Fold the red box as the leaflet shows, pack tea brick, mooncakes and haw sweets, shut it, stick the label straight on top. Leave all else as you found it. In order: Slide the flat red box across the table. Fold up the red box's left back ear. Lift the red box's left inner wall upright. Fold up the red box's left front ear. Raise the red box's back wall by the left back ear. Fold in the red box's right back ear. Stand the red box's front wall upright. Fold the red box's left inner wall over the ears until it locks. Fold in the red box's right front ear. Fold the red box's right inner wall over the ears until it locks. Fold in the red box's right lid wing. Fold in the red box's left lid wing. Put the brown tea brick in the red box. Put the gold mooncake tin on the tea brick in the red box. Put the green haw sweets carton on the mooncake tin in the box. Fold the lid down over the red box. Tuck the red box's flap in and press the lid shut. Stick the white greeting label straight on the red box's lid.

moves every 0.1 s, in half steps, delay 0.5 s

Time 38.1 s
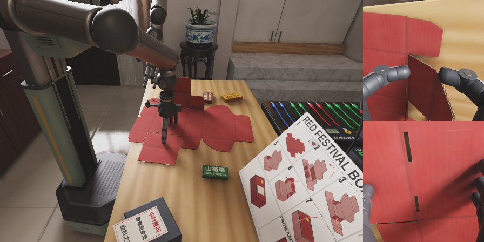C536 R488644432500600500515500599126t500426645i523571647m500571647r477571647e464530375 L468623503498599483515517597033t500527629i523398629m500476630r477400631e473519580

Ri500494502 L500506482
L498502486
L499502493
Lt500500502
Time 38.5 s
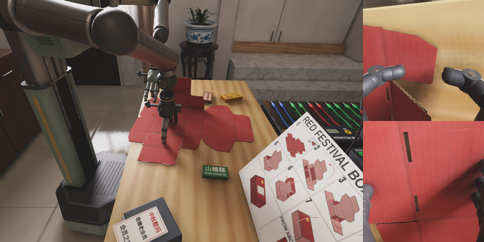C536 R488644431500600500515500599126t500426645i523571647m500571646r477571646e464531375 L468643504497598483515518597040t500530629i523397629m500472631r477400632e473534579

hold
L500502494
L499502487
L498502483t500500502
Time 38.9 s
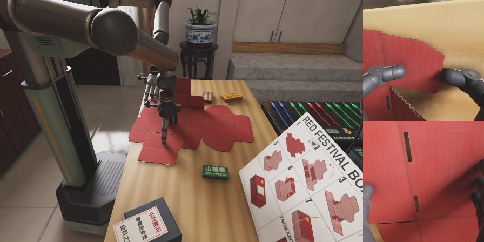C536 R488644431500600500515500599126t500426645i523571647m500571646r477571647e464531375 L468646502498599483515517597040t500530628i523397629m500472631r477400631e474536577

Rr500498501 L498494483
L499486487
Rt500518506m500497502 L498476489t500495500
L499468487
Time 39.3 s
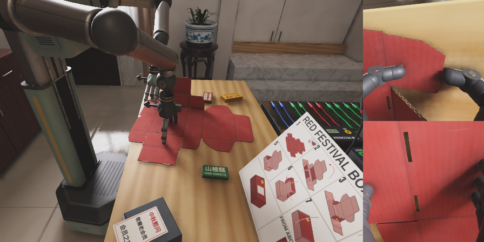C536 R488644431501600500515500599126t500426645i523571647m500571646r477571647e464531375 L468646502498599483515517597041t500530628i523397629m500472631r477400631e475536577

L497462479t500492498
L496456469t500491497e515472478
Rt500517505i500494503 L494454454t500489496
Rm500497501 L491454439t500487496
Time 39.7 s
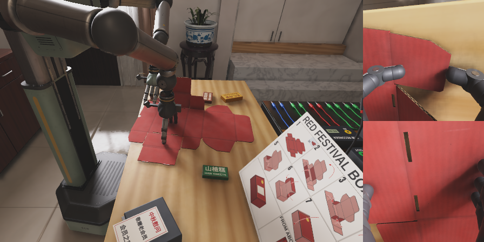C536 R488644431501600500515500599126t500426645i523571647m500571647r477571647e464531375 L467644500498599483515517597045t500535631i523397629m500472631r477400631e475536575

L488466417t500486496
Ri500495502r500499500 L486484403t500494500m500501500r500498498
Rt500511504i500497501m500499501 L488510414494500502500t500500502i500501501m500505499e527514425
Rt500507503i500498501m500498501 L490528434491500502500t500502502i500503503m500509497r500501501
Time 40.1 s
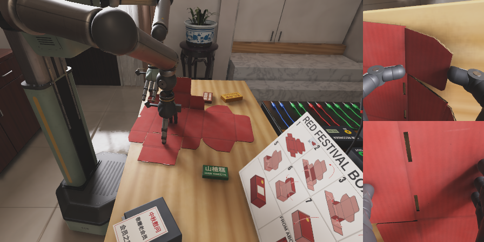C536 R488643431500600500515500599126t500426645i523571647m500571647r477571647e464531375 L467636497498599484515517598047t500537631i523397629m500472631r477400631e477531574

Rt500508502i500497501m500496501r500496501 L493540458486500502500t500498501i500506505m500513496r500503503
Ri500496501 L494544476481500503500t500497500i500506505r500506504
L499544487481500503500t500500501i500506505m500501500r500505504
L501542492483500502500t500497500i500506505m500502501r500504503
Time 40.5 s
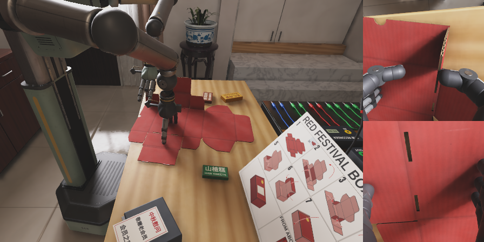C536 R488643431500600500515500599126t500427645i523571647m500571647r477571647e464531375 L464629480498598483515517597036t500526626i523397629m500472631r477400632e484528559

Rt500508503r500498501 L510512505494500500500t500497500i500507505m500502501r500504503
Rt500506503i500498501m500498501r500499501 L520478520511500498500t500496500i500506504m500505500r500502501
Rt500505502i500499500m500499500 L522464528519500497500t500495499i500505503m500506499r500501501
L515470532520500498500t500495499i500505503m500506499r500502501
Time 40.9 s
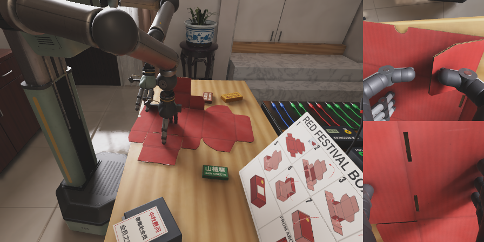C536 R488644432500600501515500599126t500426645i523571647m500571647r477571647e464531375 L463638472496596473515527595023t500525627i523403633m500484627r477405636e485535555

Rt500504501r500501500 L509480535519500497500t500494499i500506503m500506498r500503502e510466481
Ri500500501m500500501 L508486533517500498500t500496500m500503500r500501501e508470482
L504492526513500499500t500496500i500501501m500503500r500501500
L505498517510500499500t500496499i500499499m500503500r500500499
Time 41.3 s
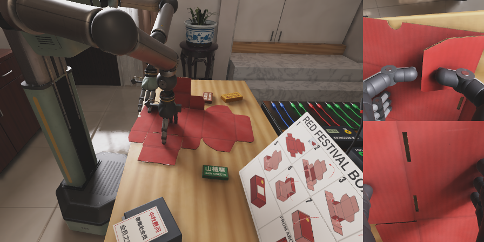C536 R488644432500600501515499599126t500425644i523570647m500570647r477570647e464531375 L466638475496596474515527595018t500522627i523410639m500486628r477409638e483538559

R496534496t500503502 L505502514507500499500t500495499m500505499r500499499
L503502513504500499500t500495499i500501500m500506499r500503501
L502502514504500499500t500494499m500506498r500505503
L503502513506500500500t500494498i500502501m500507497
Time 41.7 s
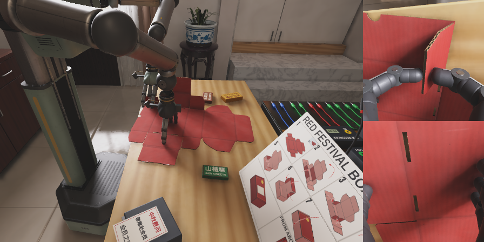C536 R488644432501600501515499599126t500425644i523571647m500571647r477570647e464531375 L467634482498599486515514598007t500517627i523416642m500492627r477410639e485530556

Rt500506502i500499500m500499500r500499500 L502502511506500500500t500493498i500503502m500508497r500505503
Rt500507502i500498500m500498500r500498500 L502504511506500500500i500503502m500509496r500504502
Rt500508502 L501504507t500493497i500504502m500510496r500504502
Rt500507503 Lt500493497i500504502r500504502
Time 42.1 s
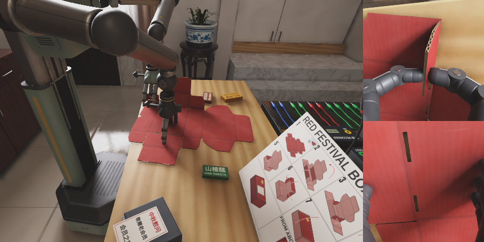C536 R488644432500600501515499599126t500425644i523571647m500571647r477571647e464531375 L468634486499600490515510598001t500514627i523415641m500495627r477412640e485529555

Rt500506503i500499501m500499501r500499501 L500504500501500499500
Li500502501r500503501
Rt500505502
Rt500504501 L503504500t500492495m500511494
